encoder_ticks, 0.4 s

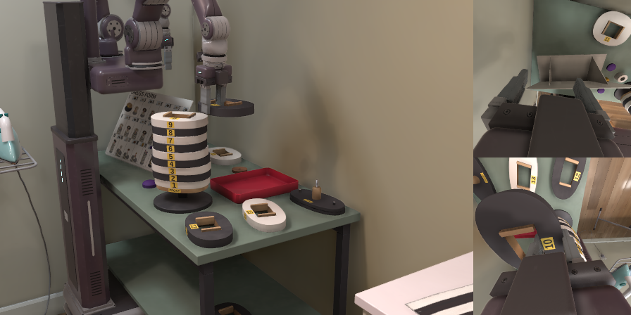R joints 81 28 13 104 0 39 0, 118 -554 1052, -1 9 -100, -99 -16 0, 40. L joints 10 -18 51 113 -1 34 -10, 300 232 1080, -1 1 -100, 0 -100 -1, 94. Torso joints 822. Base. Camera -610 -1939 1366, 48 83 -28, 86 -51 -1
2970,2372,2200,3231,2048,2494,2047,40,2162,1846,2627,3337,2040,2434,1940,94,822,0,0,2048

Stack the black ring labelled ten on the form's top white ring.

3039,2199,2261,3450,1976,2384,1751,30,2162,1846,2627,3337,2041,2434,1939,94,822,0,0,2048
